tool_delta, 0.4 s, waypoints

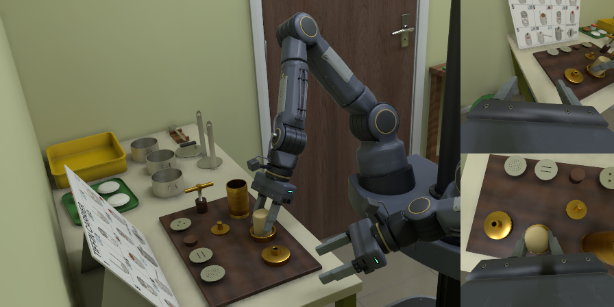R 5 734 1107, -39 87 -30, -61 0 79, 37. L 125 685 864, -89 44 7, 8 -1 100, 82. Base. Camera 786, -4 43 90, 99 10 0

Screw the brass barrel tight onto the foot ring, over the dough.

R539506429500498491520 L500513503
